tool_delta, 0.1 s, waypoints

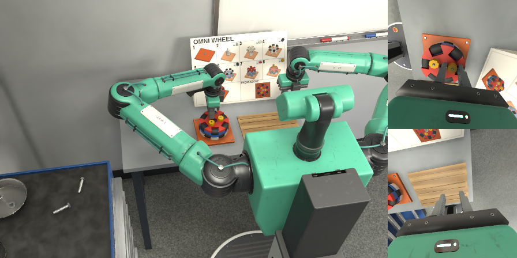R 390 1206 1191, 0 100 1, 99 0 16, 35. L 80 1270 1166, 0 100 0, -9 0 100, 27. Base. Camera 1362, 1 76 65, 100 -1 0

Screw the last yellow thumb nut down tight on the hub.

R500499500500500500500 L500500500500500498500 B499500500
